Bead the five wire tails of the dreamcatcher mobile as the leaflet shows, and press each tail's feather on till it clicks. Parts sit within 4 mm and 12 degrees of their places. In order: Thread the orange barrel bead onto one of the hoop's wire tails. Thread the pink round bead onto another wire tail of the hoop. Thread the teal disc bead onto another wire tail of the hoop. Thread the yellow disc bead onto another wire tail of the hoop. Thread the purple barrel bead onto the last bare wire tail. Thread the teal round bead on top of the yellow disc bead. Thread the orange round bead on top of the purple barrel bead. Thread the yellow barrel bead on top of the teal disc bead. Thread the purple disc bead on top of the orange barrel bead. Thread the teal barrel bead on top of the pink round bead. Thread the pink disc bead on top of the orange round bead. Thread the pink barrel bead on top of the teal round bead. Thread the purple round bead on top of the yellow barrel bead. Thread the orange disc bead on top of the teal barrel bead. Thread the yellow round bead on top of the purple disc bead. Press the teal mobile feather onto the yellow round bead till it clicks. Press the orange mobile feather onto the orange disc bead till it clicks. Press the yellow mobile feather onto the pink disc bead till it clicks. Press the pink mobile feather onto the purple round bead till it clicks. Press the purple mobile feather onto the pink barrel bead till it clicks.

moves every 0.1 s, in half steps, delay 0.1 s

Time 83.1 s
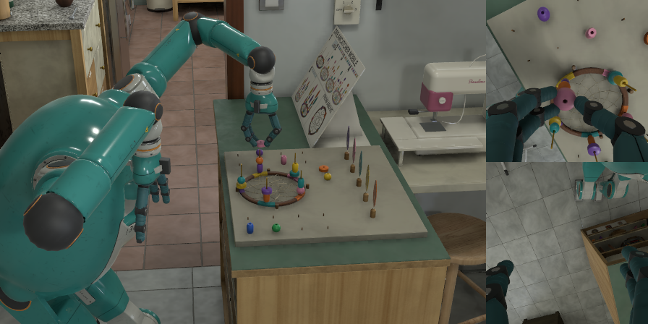C528 R453692557500600500518500598126t500425646i512574647m488574647e424654492 L512717692500600500593500464018t500517645i512480647m488484646e465655749

L497506498
L495512494
L496516495
L498516499
L500520500
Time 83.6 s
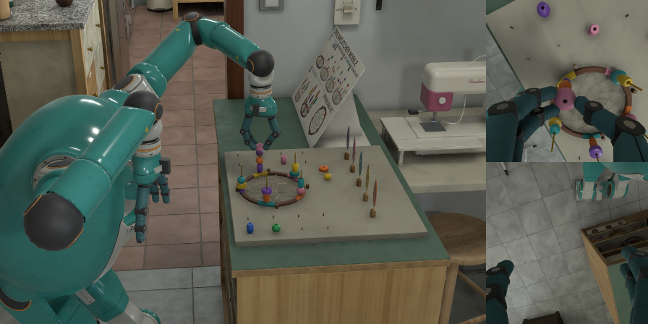C528 R453692557500600500518500598126t500425646i512574647m488574647e424654492 L511719691500600500593500464018t500517645i512480647m488484646e465655749

L500524500
L500526500
L500522500
L500512500i500509497
hold
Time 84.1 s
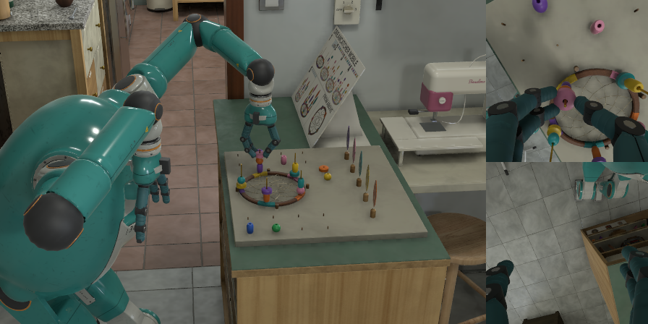C528 R453692557500600500518500598126t500425646i512574647m488574647e424654492 L511725691500600500593500464018t500517645i512480647m488484646e466656749

hold
Lt500494498i500507498m500504499
L500496500t500498499i500502499m500501499
L500486500t500501500i500499500m500499500
L502474501t500502500i500498500m500498500
L509460509t500503500i500497500m500497500
